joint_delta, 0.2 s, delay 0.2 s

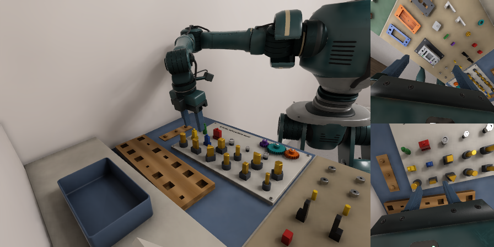R joints 68 99 -73 111 -81 93 42, 286 -472 120, -17 10 -98, 49 87 0, 51. L joints 107 21 -90 74 -76 100 -126, 524 98 270, 0 0 -100, 0 -100 0, 110. Torso joints 410. Base. Camera 853 -295 420, -84 -31 -44, -30 95 -8

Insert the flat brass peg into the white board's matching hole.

R578541583561496567536509 L500499500499500500500500 B500500500
